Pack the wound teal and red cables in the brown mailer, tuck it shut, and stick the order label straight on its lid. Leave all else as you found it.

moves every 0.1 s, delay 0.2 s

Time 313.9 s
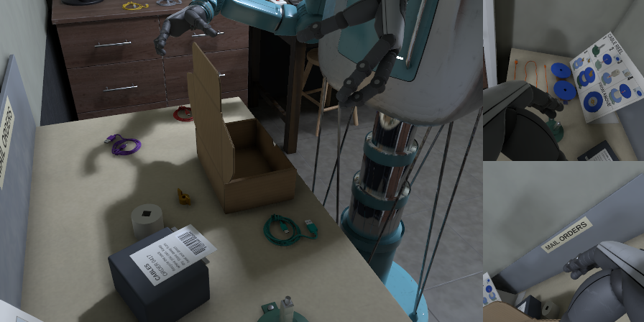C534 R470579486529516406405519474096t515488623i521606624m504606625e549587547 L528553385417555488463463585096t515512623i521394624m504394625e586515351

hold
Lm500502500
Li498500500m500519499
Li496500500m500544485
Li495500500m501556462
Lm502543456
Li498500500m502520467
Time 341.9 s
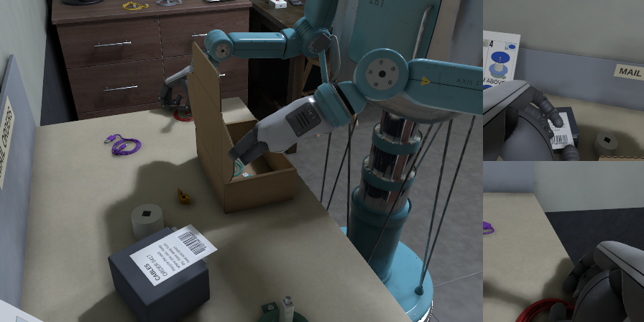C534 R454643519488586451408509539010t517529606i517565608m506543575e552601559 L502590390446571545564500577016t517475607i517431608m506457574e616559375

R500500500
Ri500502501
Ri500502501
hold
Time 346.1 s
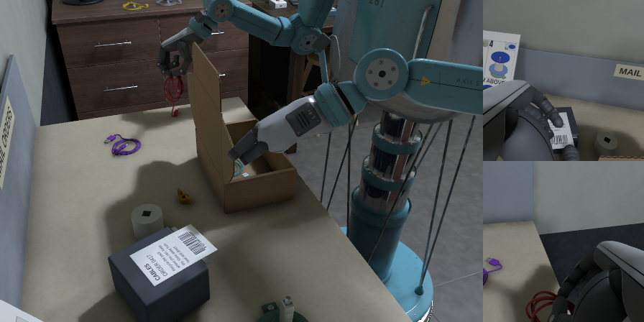C534 R454616519488586451408509539000t518536607i519551608m507545563e546600561 L502590390446571545564500577016t517475607i517431608m506457574e616559375

R511490489
R519482480500499501500
R526476474500498501500
R531472469e502503488
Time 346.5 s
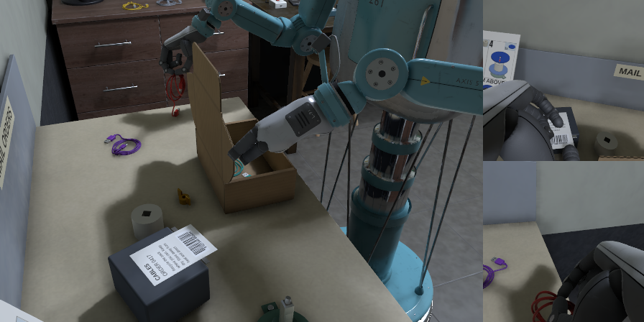C534 R457614516488586451408509539000t518536607i519551608m507545563e546600560 L502590390446571545564500577016t517475607i517431608m506457574e616559375

R532470467500498500500
R531471465500497501500
R530472463499496501500e489500485
R528474460499495501500e482498487
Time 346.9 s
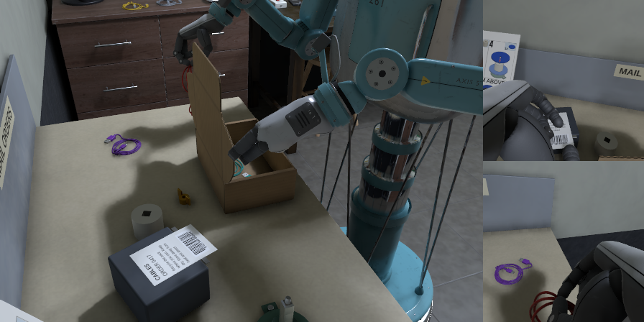C534 R470602503488586450407508536000t518536607i519551608m507545563e548602554 L502589390446571545564500577016t517475607i517431608m506457574e616559375

R526476458499494502500e481497481
R525477457499493502500e477495478
R526477456499493502500e476493475
R525483456500494502500e476491476
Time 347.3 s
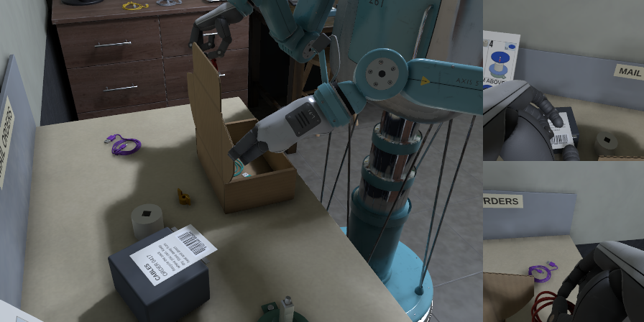C534 R482591486489585449405505529000t518536607i519551608m507545563e542601547 L502590390446571545564500577016t517475607i517431608m506457574e616559375

R524491454499495502500e485493473
R524500453499495501500e498497471
R524507452499495501500e508499471
R524511452499496501500e511499473
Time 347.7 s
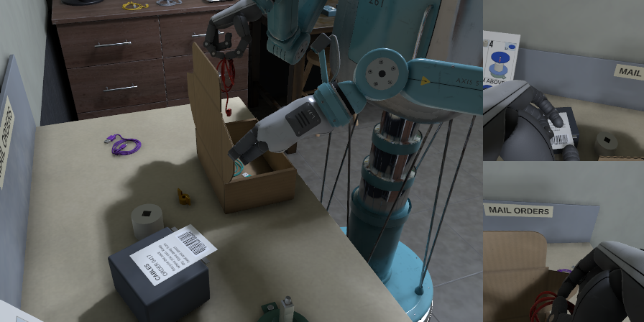C534 R491585469490585448403502523000t518536607i519551608m507545563e533598537 L502590390446571545564500577016t517475607i517431608m506457574e616559375

R522515454500496501500
R518522461501497501500
R513530471503497500500
R507541484505498499500
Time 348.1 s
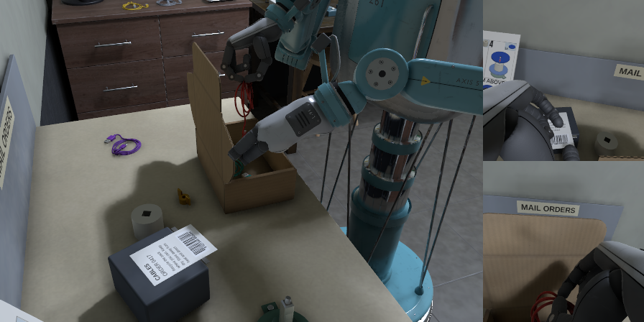C534 R501589449492584447401501517000t518536607i519551608m507545563e537598525 L502590390446571545564500577016t517475607i517431608m506457574e616559375

R501548493507499499500e505504508
R497550498507500499500e502503510
R495548500506500499500e502502509
R493544501505500499500
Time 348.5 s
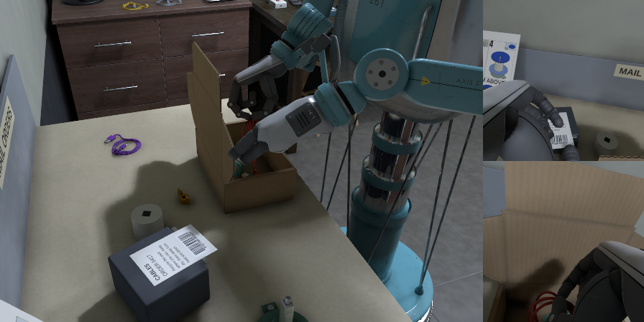C534 R504608441493589454401500514000t519536607i519551608m507545563e541599524 L502590390446571545564500577016t517475607i517431608m506457574e616559375

R491539501505500499500
R491535501504500499500
R491532501503500500500
R493525501502500500500
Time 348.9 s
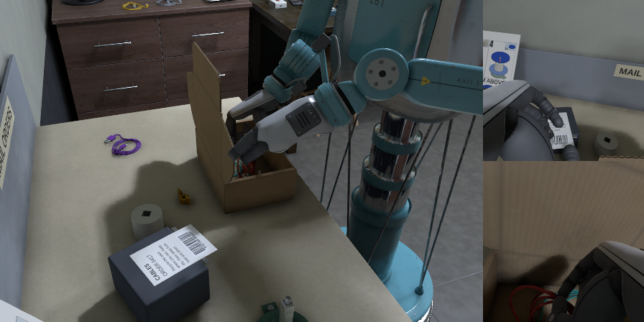C534 R501627441495592462401500514000t519536607i519551608m507545563e542600527 L502590390446571545564500577016t517475607i517431608m506457574e616559375

R496516501501500500500
R498507500
hold
hold
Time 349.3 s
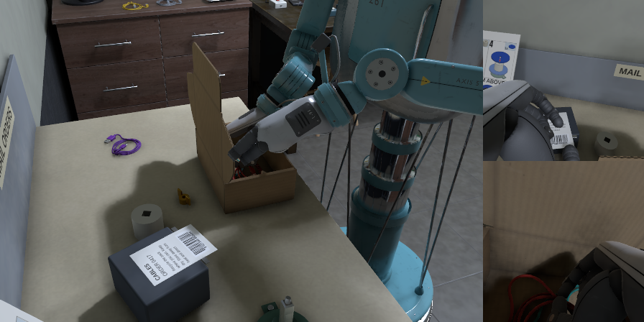C534 R499636442495593464401500514000t519536607i519551608m507545563e542600527 L502590390446571545564500577016t517475607i517431608m506457574e616559375

hold
hold
hold
hold
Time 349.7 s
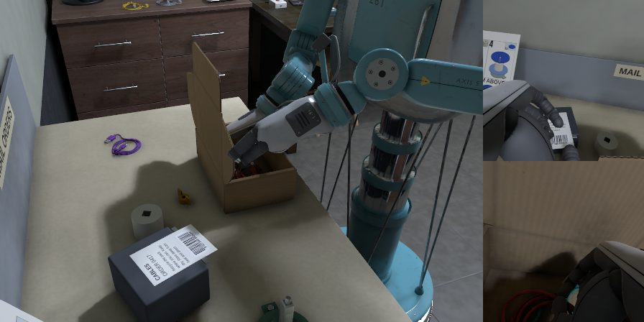C534 R499636442495593464401500514000t519536607i519551608m507545563e542600527 L502590390446571545564500577016t517475607i517431608m506457574e616559375

Rt500505497i501496497m500500501
Rt499499500i499505499m500498503
Rt499492500i498514500m500499506
Rt499489500i498516500m499499510
Ri498513501
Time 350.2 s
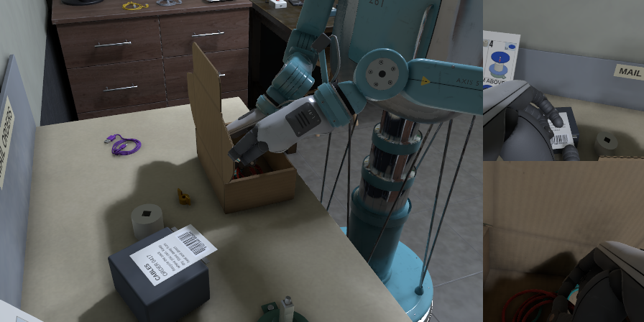C534 R499636442495593464401500514000t519537606i519551607m507544564e542600527 L502590390446571545564500577016t517475607i517431608m506457574e616559375

Rt499495500
hold
Ri500501500
R500499500
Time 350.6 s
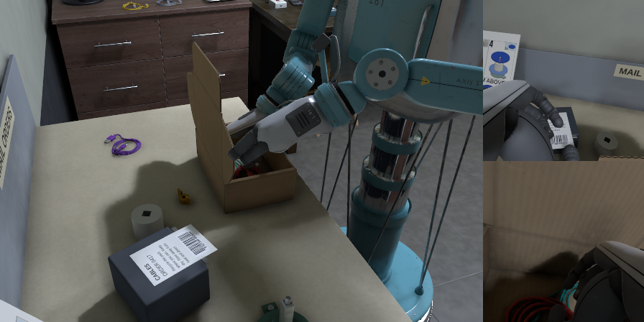C534 R499636442495593464401500514015t517526606i517568608m506543574e542600527 L502590390446571545564500577016t517475607i517431608m506457574e616559375

R500496500
R500488500e495499499
R500478500e493498497
R500469500501500500500
R500461500
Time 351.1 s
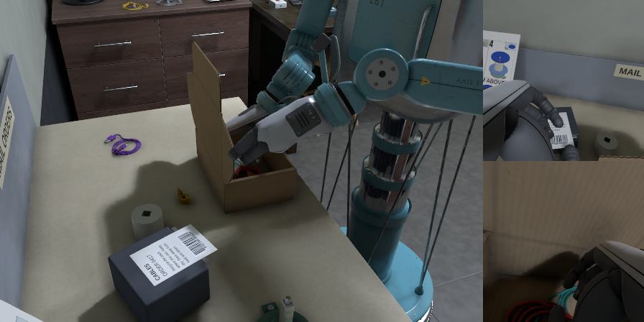C534 R499633442495593464401500514015t517526606i517569608m506543574e541600527 L502590390446571545564500577016t517475607i517431608m506457574e616559375

R501459504
R502461511
R503467521e493499508
R504474529
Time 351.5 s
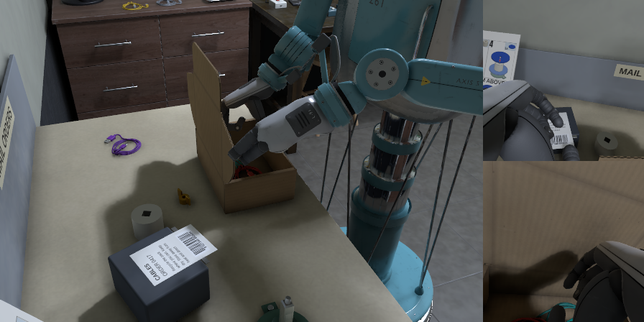C534 R499617443495593464401500514015t517526606i517569608m506543574e539598524 L502590390446571545564500577016t517475607i517431608m506457574e616559375

R505482529
R504489523
R502494514
hold
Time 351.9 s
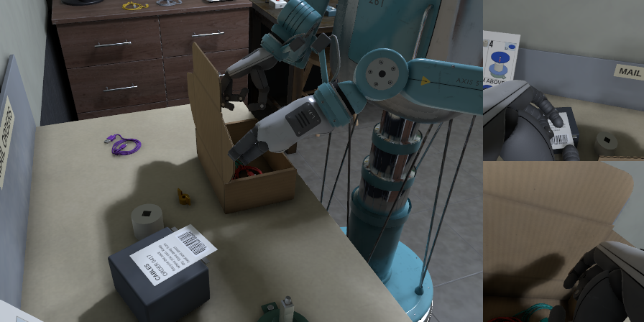C534 R501606454495593464401500514015t517526606i517569608m506543574e537599529 L502590390446571545564500577016t517475607i517431608m506457574e616559375

hold
hold
Lt500500501i500499502
Lt500506508i498492510
Lt500518516i497478517
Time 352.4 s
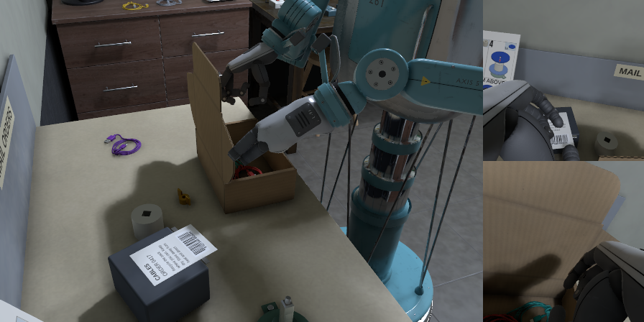C534 R501605456495593465401500514015t517526606i517569608m506543574e537599532 L502590390446571545564500577016t517475607i517431608m506457574e616559375

Lt500528516i498470514
Lt501530508i500476506
Lt498520501
Li501493499
